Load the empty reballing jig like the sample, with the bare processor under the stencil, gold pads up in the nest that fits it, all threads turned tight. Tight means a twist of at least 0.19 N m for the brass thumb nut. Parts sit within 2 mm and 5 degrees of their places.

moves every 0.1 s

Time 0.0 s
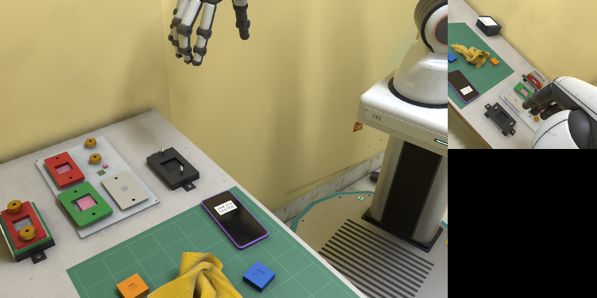C537 R500598474500600500433500426136t521485675i530648677m506649678r482650673l460647646e614501484

hold
Ri499500500m500498500
Ri497500500m500473498r500485502l500497502
Ri494500500m501437479r501441491l502469509
Ri493500499m502422446r502416458l509424494
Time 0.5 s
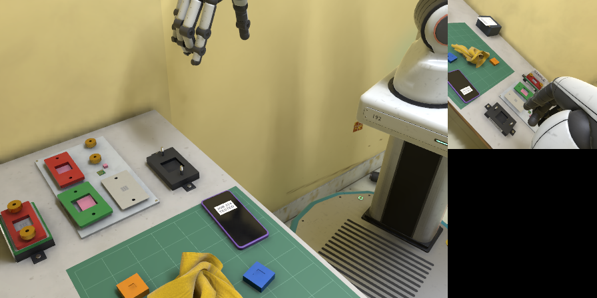C537 R500598474500600500433500426119t521485675i525648677m506602667r483610671l461628653e614501484

Rm503443439r503428424l511413455
Rm502476455r501466433l506444432
Rm501495482r501493464l502483451
Rm500498491r501500491l501500480
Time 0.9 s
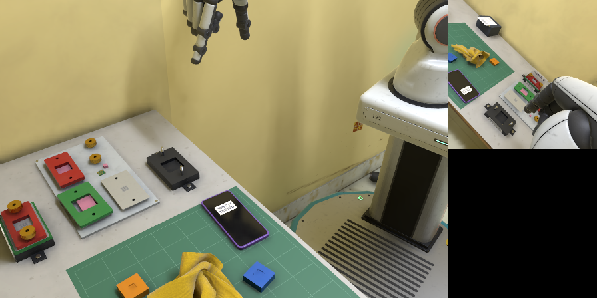C537 R500598474500600500433500426097t521484675i522643678m509562611r485557596l469554591e614501484

Ri499501500m500500494r501500497l501501493
R501501495500502500500t500506501i499496500l501501494
R502503489500505500500t500511501i500490500
R505507479500509500500t500513501i500488500
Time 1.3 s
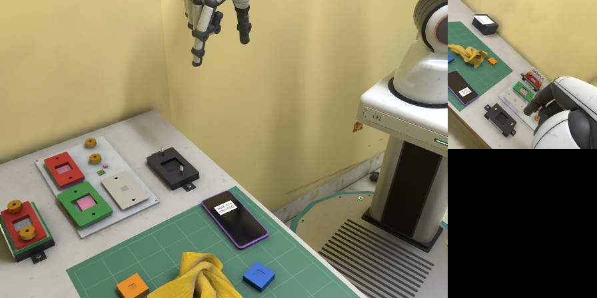C537 R501599471500600500429500430085t522493676i521635678m509562606r486557594l470555585e616501483

R506511469500513500500t500513500i500489500
R507512462500515501500t500513500i500488500
R507512461500516501500t500513500i500488500
R508512463500516501500t500513500i500489500
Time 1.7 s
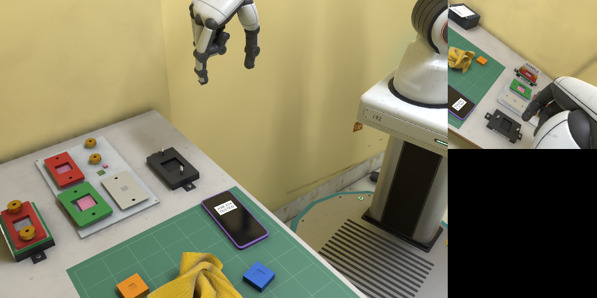C537 R503605455501600500415501448062t522509677i521621678m509562606r486557594l470555585e622500482

R507511468500514501500t500512500i500488495
R505509472500512501500t500510499i500488490
R505508473500511501500t500509494i501488482
R505508474500510501500t500510486i501492485
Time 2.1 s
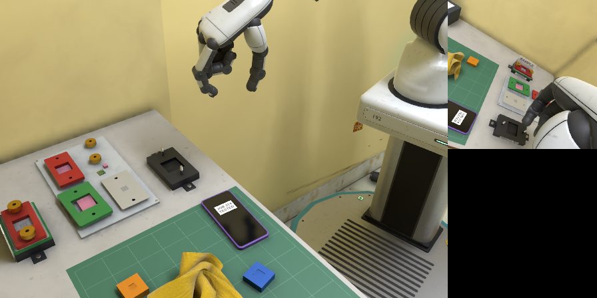C537 R505609443500600501407500464039t522523673i522604664m509562606r486557594l470555585e624500482

R505507475499510501500t501509484i501497491
R504507476499510500500t500503491i501498495
R504508476499510500500t501505490i500501500
R504508476500510500500t501507493i500498502m500500498r500501499
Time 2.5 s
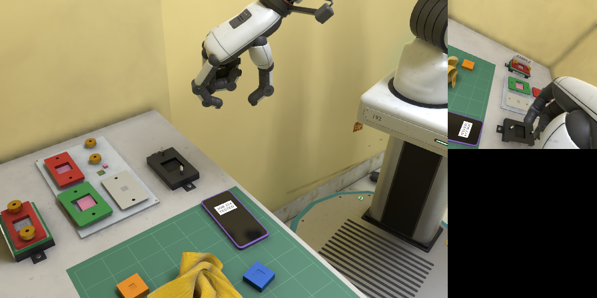C537 R507613433500600500402500478030t523531658i523602658m509562606r486557594l470555585e622500481

R505508475500510500500t500501498i500500499m500500499r500501500
R505509475500511500500t499499504i500498499
R505510472499512500500t500502503i501495497m500500497r500500497l500501497
R506512465499515501500t500500499i500501500m500500501r500500501l500501500
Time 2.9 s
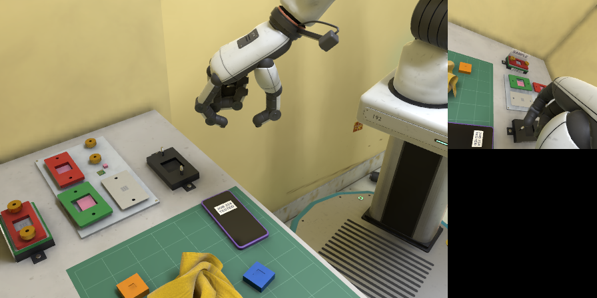C537 R508617420500600500400500496026t522533659i524598657m509562603r486557592l470556583e616501477

R507514459500518501500t501500496i500501499r500500501l500500501
R507515456500519500500
R507516456500519500500
R508516457500519500500
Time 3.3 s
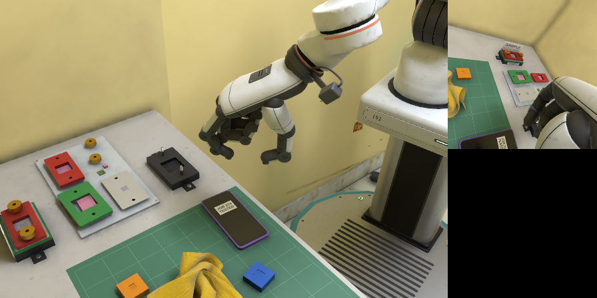C537 R511624401499600500403499525028t523532655i523601656m509562606r486557594l469555585e606504464

R508516456500519500500
R507515457500518500500
R507516457499518500500
R507516460499518499500
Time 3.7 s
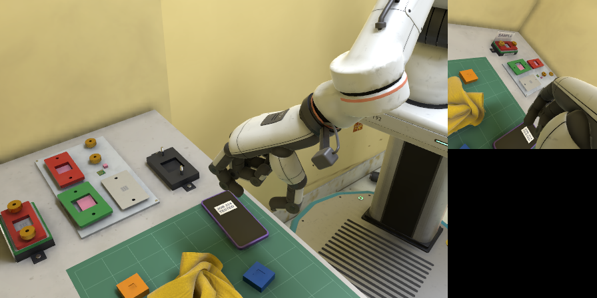C537 R514631382499600500414499551028t523532655i523601656m509562606r486557594l469555585e597513445

R507517465500517499500
R505518472500514500500
R504522479499509500500
R502528487
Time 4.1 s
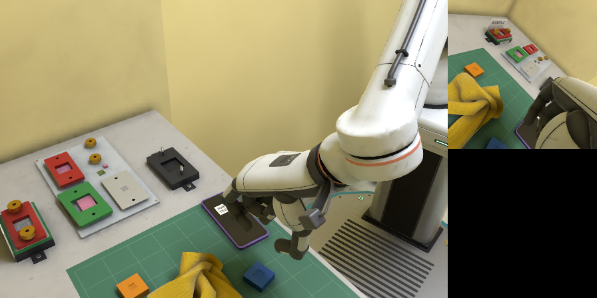C537 R516640370500600501425499566028t523532655i523601656m509562606r486557594l469555585e592524430

R501530494
R500526499499500500500
R500518501
R501509502
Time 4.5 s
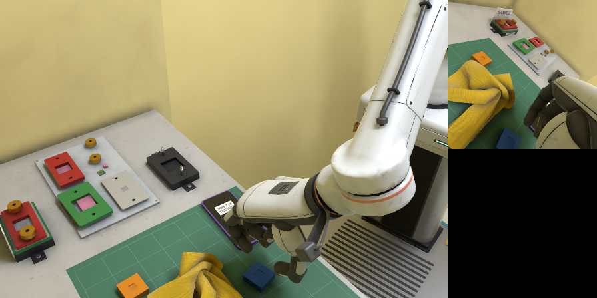C537 R516650369500600500425500566028t523532655i523601656m509562606r486557594l469555585e590530425

R500501501
hold
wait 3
R500498502
hold
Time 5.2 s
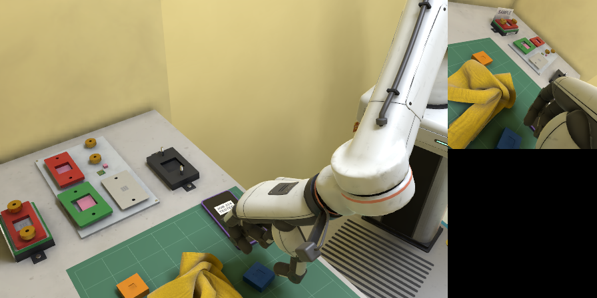C537 R516650369500600500425500566028t523532655i523601656m509562606r486557594l469555585e589530425

hold
hold
R499506500
R498514500
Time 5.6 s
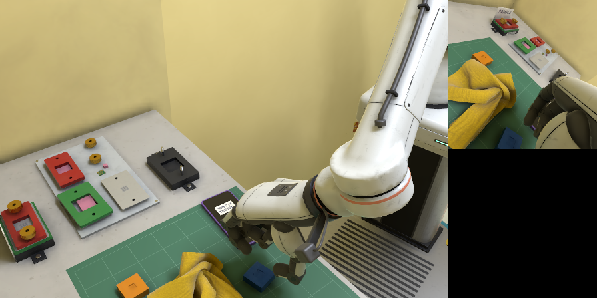C537 R516652369500600500425500566028t523532655i523601656m509562606r486557594l469555585e589530425

R497519500
R497518500
R499515500
R500512500
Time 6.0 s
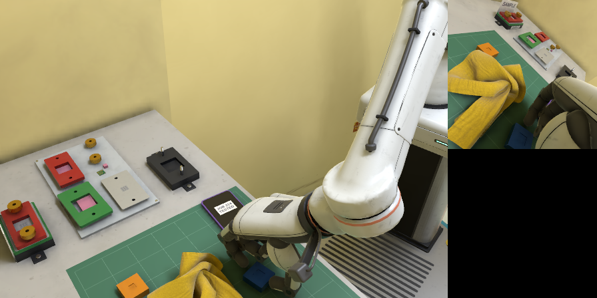C537 R515660369500600500425500566028t523532655i523601656m509562606r486557594l469555585e587535422

R500509500
R500506501
R501502501
R501502501
Ri500501501
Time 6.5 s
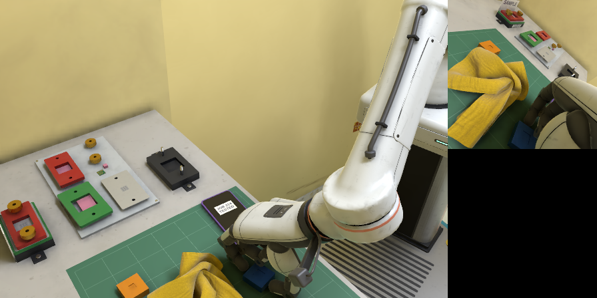C537 R515661369499600500425499566028t523532655i523601655m509562606r486557594l469555585e587536421

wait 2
R501499501i500501502
R501497501500500499500t501505500i500498501
Rt501507500i500496501
Rt501507500i500495500
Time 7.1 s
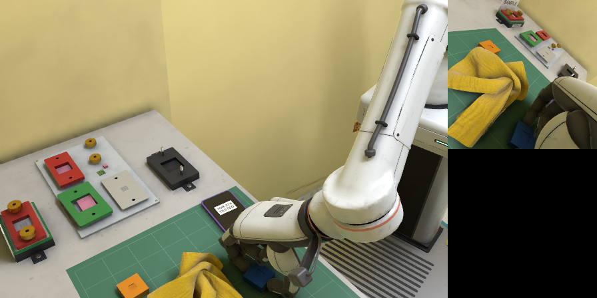C537 R515661369500600500425500566022t524537655i524598657m509562606r486557594l469555585e587536421

Ri501495500
Rt499498500i500498500
Rt500499499i501498499m500500499r500500499l501500499
Rt500502498i500496498m500499495r500500496l501501496
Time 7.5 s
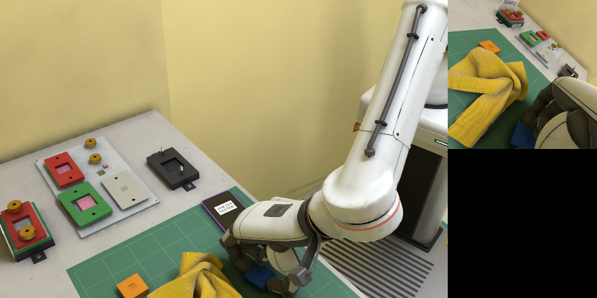C537 R515661369500600500425500566021t524537655i524596657m509562605r486557594l470555584e587536421

hold
R500497501t500505499i500496499m500500495r500500496l501501496
R500488501m500500495r500500496l501501496
R500477501t501504499r500500496
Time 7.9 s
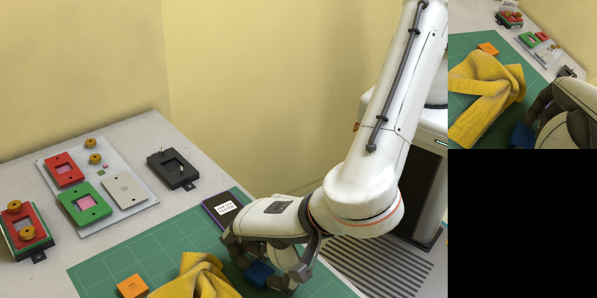C537 R515658369500600500425500566019t524538654i524595656m509562598r486557588l470557579e587535422

R500469501t501504499i501495498m501500496r500501496l500501497
R499466502m501500496r500501496l500501497
R497468505500498499500m500500496r500501496l500501497
R494473510500496498500m500500496r500501496l500501497
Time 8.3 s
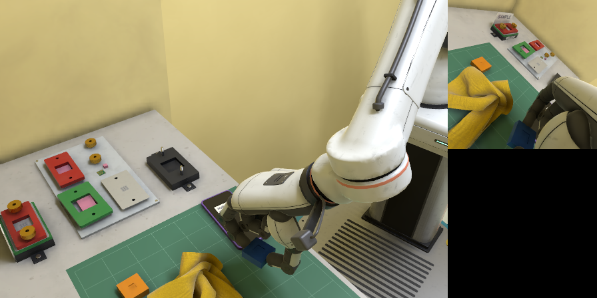C537 R514644370501600500424501565019t524538654i524595656m509562593r486558583l470558575e589528427

R489483517499490497500i500496499m500501496r499501497l500501497
R486492522499485496500
R484496527499483495500m500502498r499502498
R483498528498483495500
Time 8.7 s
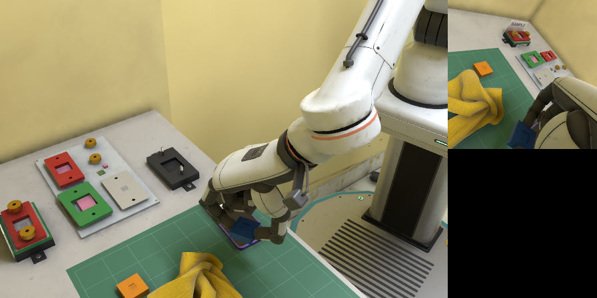C537 R508641379508600499412507546020t524538654i524595656m509563590r486559580l469559573e589521436

R482499529498482495500
R482499529498482495500
R482498529498483495500
R483498529498483495500
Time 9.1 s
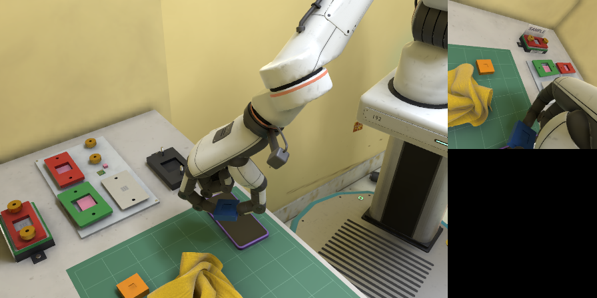C537 R501641391516599500403516521020t524538654i524595656m509564589r485560580l469559573e587516447

R483499528499483495500
R482499528499483495500
R482499528498482495500
R482499529498482495500
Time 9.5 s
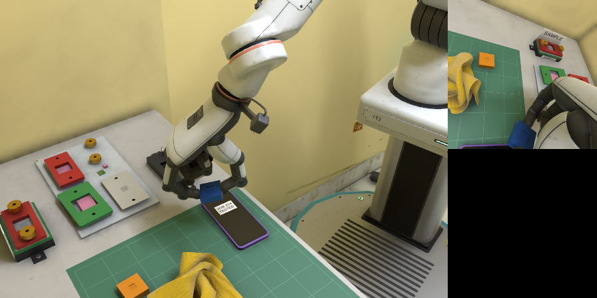C537 R494641404524597504403524494020t524538654i524595656m509564589r485560580l469559573e584514455

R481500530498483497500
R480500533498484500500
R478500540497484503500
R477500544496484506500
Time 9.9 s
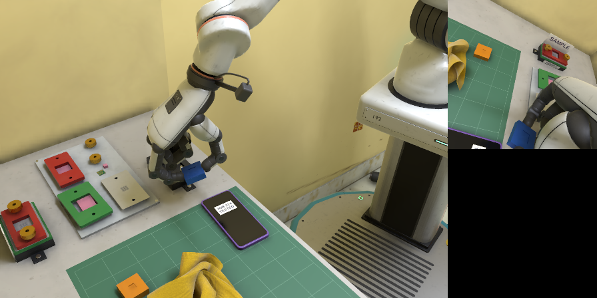C537 R485642419522597506408523469020t524538654i524595656m509564589r485560580l469559573e579515462

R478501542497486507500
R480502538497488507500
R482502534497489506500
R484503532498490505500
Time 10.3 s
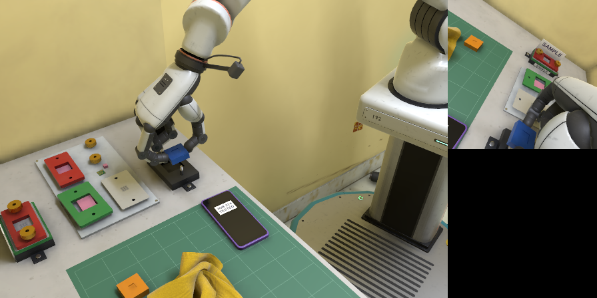C537 R475643435512599505413513452020t524538654i524595656m509564589r485560580l469559573e576515470

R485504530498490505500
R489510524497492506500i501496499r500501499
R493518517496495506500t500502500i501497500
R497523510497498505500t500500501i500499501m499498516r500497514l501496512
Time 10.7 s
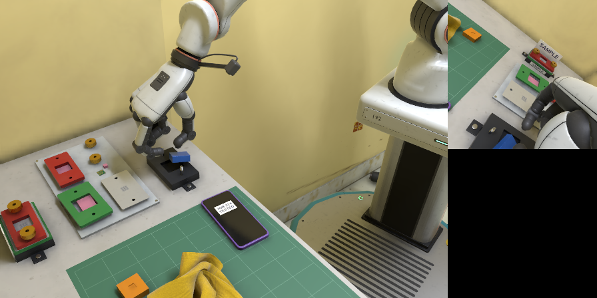C537 R470649444504600502418504443013t525543653i525590655m509564590r486560580l469559573e572517475

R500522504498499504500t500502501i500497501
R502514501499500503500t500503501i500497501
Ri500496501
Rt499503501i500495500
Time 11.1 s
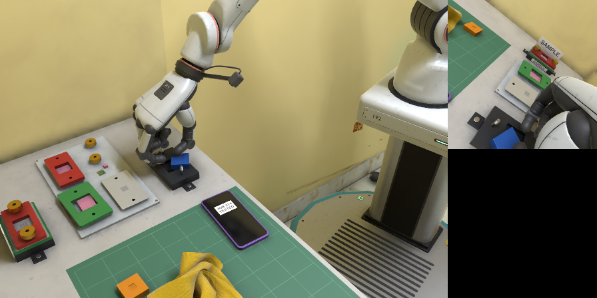C537 R470654445500600501418500443008t525545654i525587657m508562605r486557594l470555584e569519476

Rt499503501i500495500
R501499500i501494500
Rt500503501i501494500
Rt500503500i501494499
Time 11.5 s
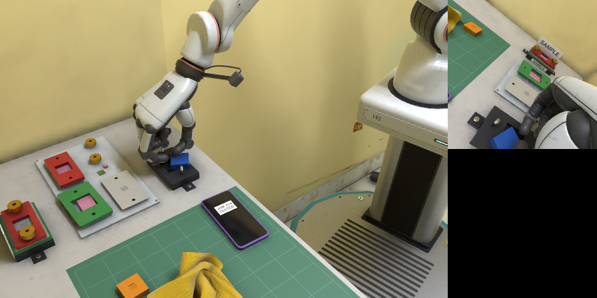C537 R470654445500600501418500443001t524549654i526581657m508562605r486557594l470555584e569519476

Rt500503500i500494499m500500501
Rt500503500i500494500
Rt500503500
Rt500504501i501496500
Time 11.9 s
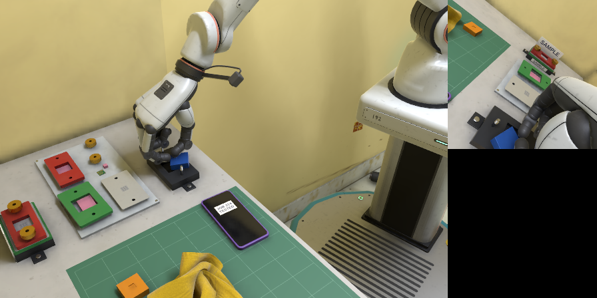C537 R470654445500600501418501443000t524552654i526576658m509561605r486557594l470555584e569519476

Rt500504500m499501500
Rt500504500i501499499
R501495500t500504500
R501490500t501498500i499505499m501500501
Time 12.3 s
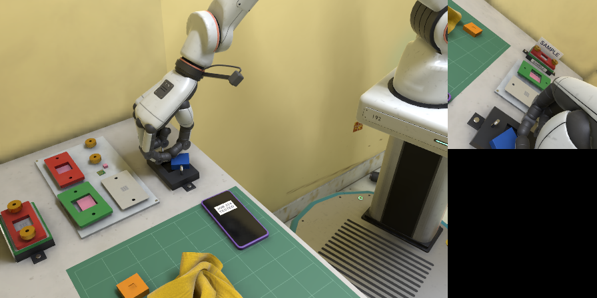C537 R470653445500600500418501443000t524557655i527575657m508562605r486557594l470555584e569519476

R502486500500503500500t500491500i498511499
R504485499500506500500t500486500i498515499
R505482499500508501500t499483502i497517500
R506480499500508501500t499484502i497516500
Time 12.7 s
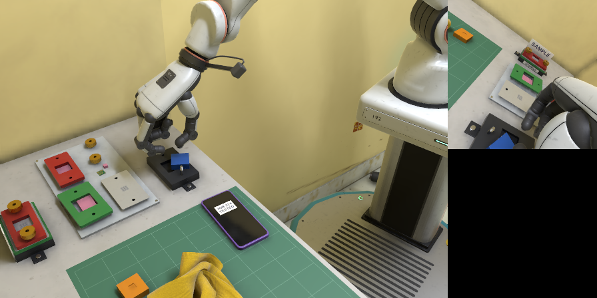C537 R471646444500600500413500451016t524541655i524593656m509562606r486557594l470555584e574515476

R505482499500507500500i498510500
R504488499500505500500t500493501
R502494500t500498499
Rt500499498
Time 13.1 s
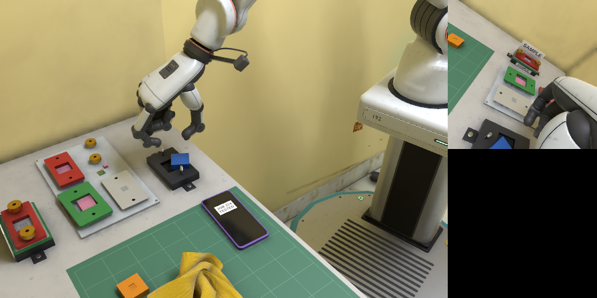C537 R473642444499600500410499456028t523532656i523600656m509562606r486557594l470555584e579512475

hold
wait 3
R501500500
R502500500
hold
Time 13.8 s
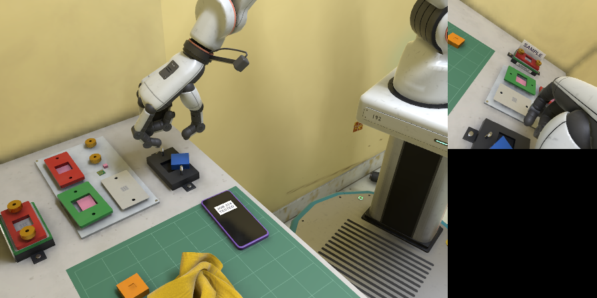C537 R473642444500600500410500456028t523532655i523600656m509562606r486557594l470555584e579512475

hold
R501499500
hold
Rt500499502i499503503
Rt501491512i498513514
Rt501474521i497531521
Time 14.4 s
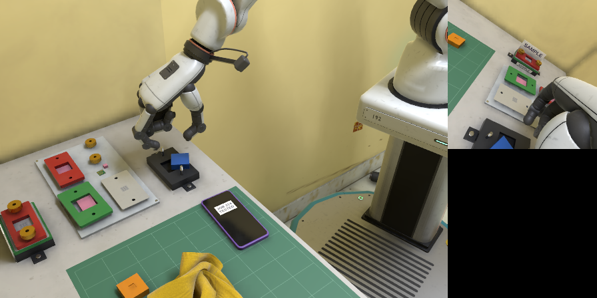C537 R473642444500600500410500456038t524527662i521609666m509562606r486557594l470555584e579512475

Rt500462519i499540516
Rt499464509i501532505
Rt498479500
Rt498491498i501505499
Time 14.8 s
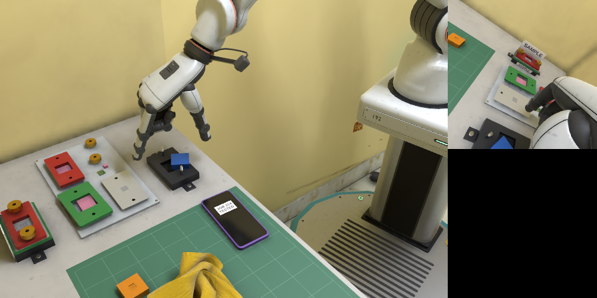C537 R473642444500600500410500456096t523488676i522647677m509562606r486557594l470555584e579512475

Rt498496499
hold
hold
R501499500499501499500t500508501i500497501
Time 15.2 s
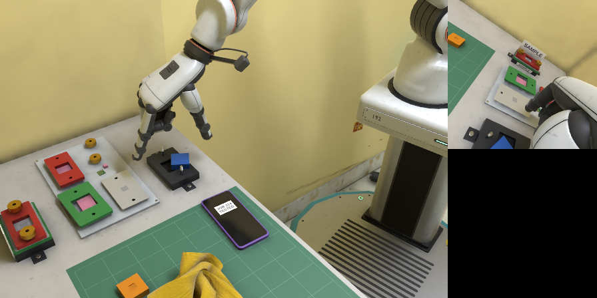C537 R473642444500600500410500456099t521485675i522647677m509562606r486557594l470555584e579512475

R502499501497502499500t500514501i499491501
R502500502497502499500t500515501i499488501
R502500502497502499500t500512500i500490500
R502500501495503498500t500513500i500494498
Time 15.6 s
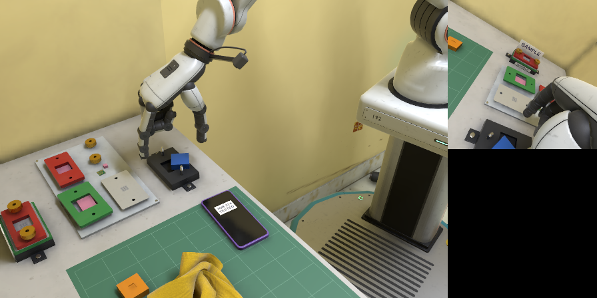C537 R473642444502600495409499459074t521502677i521633679m509562606r486557594l470555584e579512476

R503500502494504498500t500513500i500493499
R503501502494504498500t500514500i500489500
R503501503494504498500t500512500i500487500
R503501502493504497500t500510500i500488500
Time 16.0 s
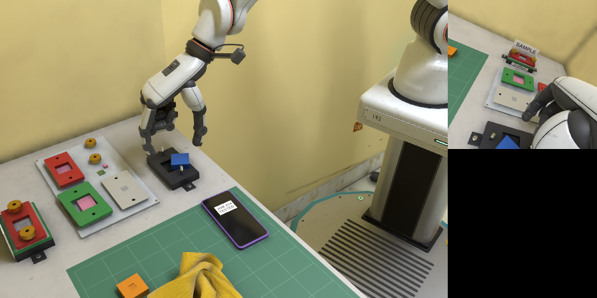C537 R474643444504599485406499465051t521518677i521620678m509562606r486557594l470555584e578513477

R503500502493505497500t500509500i500488500
R502500503493505498500t500508500i500488500
R502501503493505498500t500507500i500488500
R503502502493504497500t500501500i500497500m500500499r500500499
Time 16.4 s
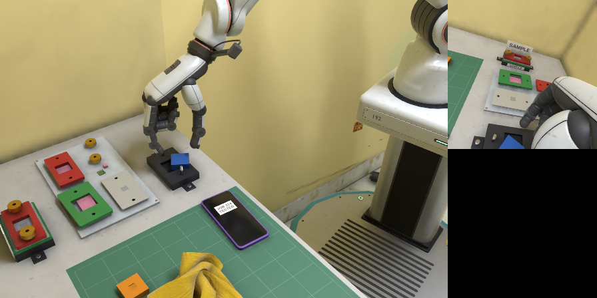C537 R475643445507596474404499472035t521528677i521605678m509562606r486557594l470555584e577513479

R503501502493504497500i500499500r501500500
R502501502493505497500i500499500
R502502502493505498500t500504499i500493499m500500499r500500499l501501499
R503503502492504498500t500502500i500498500m500500501r499500500l501500500
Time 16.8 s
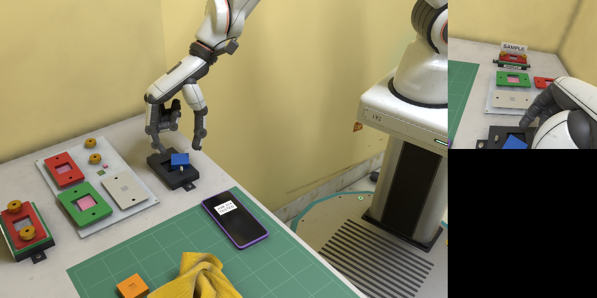C537 R476644445508593464402500478033t522528676i521602678m509562605r486557593l470556584e576514481

R503503503492504498500t500504500i500497500m499500500
R502503502493505499500t500507499i500494499m500500497r500500498l500500498
R502503502493505499500t500501500i500499500m500501500r500500501l500500501
R502503502493504499500i500502500m500500501l500500501
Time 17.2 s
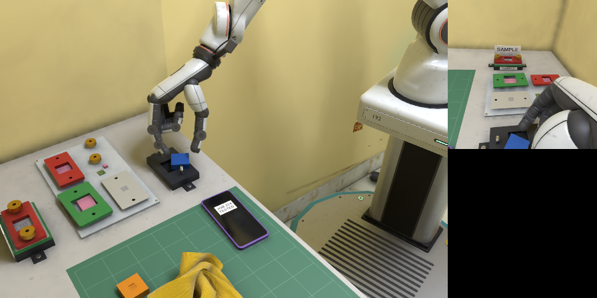C537 R476645445507588453401500485028t522532676i522600678m509562603r486557593l470555584e574515483

R502504502493503499500
R501504501494504499500
R501503502494504499500
R501502501495503500500
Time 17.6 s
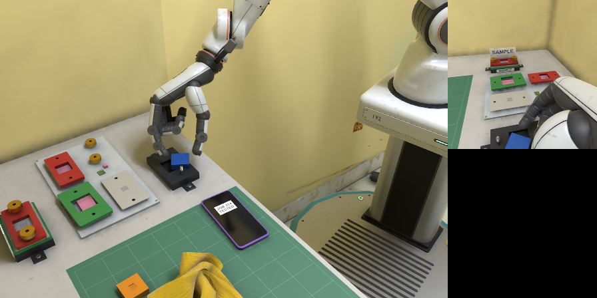C537 R477647446506583445400500490031t522530676i522603678m509562605r486557594l470555585e572517485

R501501501497502500500
R501501500498501499500
R501501501498501499500
R501501501498501500500
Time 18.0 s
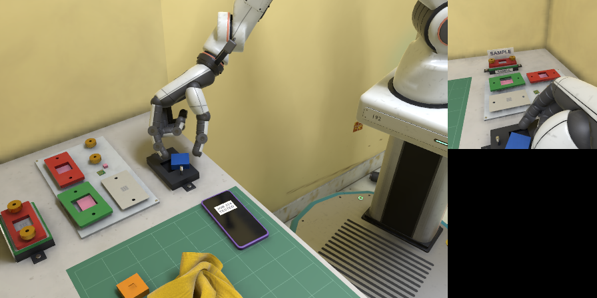C537 R477648446505581442400501492031t522530676i522603678m509562605r486557594l470555585e570518485

hold
hold
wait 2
R501504497t500501500
R500509496t500505500i500496500m500500499r500500498l500500498
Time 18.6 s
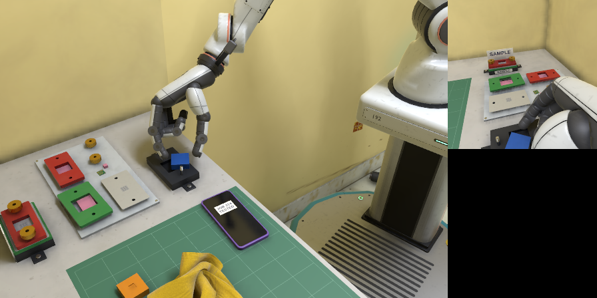C537 R477648445505581441400500492031t522530676i522603678m509562605r486557594l470555585e570518485

R500511497t500501500i500499500m500500501r500500499l501500500
R500509499t500502500i500498500m500501500
Rt500499500m500500501r500500501
R501500500t500499500
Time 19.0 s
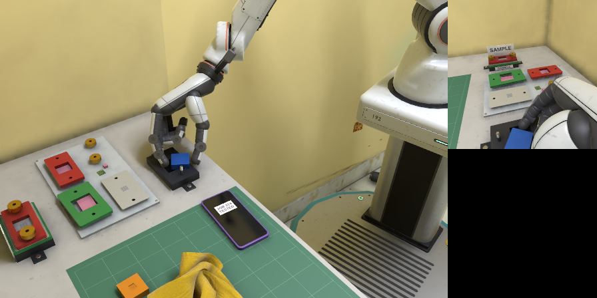C537 R476652444505581441400500492028t522533676i522601678m509562605r486557593l470555585e567521485

hold
Rt500504500i500496500
hold
hold
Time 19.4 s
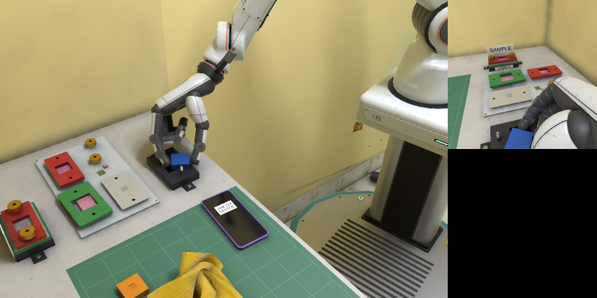C537 R476652444505581441400500492023t522536676i522598678m509561605r486557594l470555585e567521485

Rt499503500i499496500
Rt499503500i499496500
Rt500503500i500496500
Rt500501500i500498500
R501500500t501505499i501494499m500501498r500500498l500501498
Rt501510497i501489497m500499495r500500496l501500496
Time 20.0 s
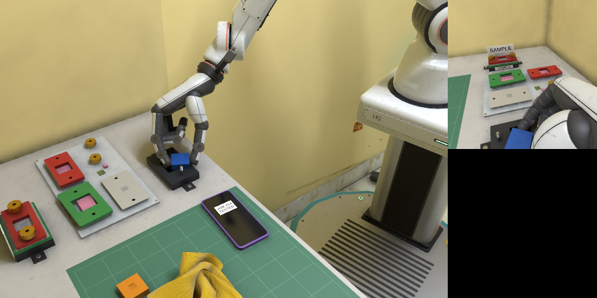C537 R476652444505581441400500492020t521538677i522596678m509561605r486557593l470555585e567521485

Rt501511497i501488497r500500496
Rt501512497i501487497m500500495r500500496l501501496
Rm500500495r500500496l501501496
Rr500501496
